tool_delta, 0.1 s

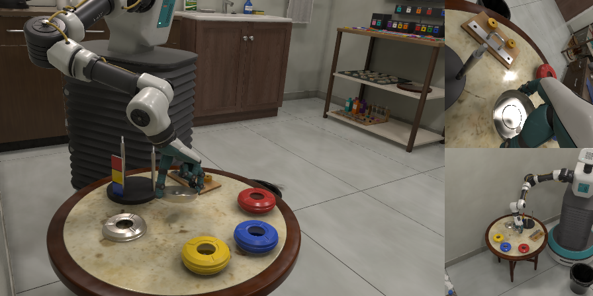R -79 457 825, -1 96 -27, 75 18 64, 91, tips 15 -5 124, 24 102 125, 6 100 125, -10 40 58, -21 40 52. Base. Camera 1030, 2 38 93, 100 -6 0

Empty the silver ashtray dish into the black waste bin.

R496500494513490509485t501523502i499488503m500489500r500501499l500500500 B500500500
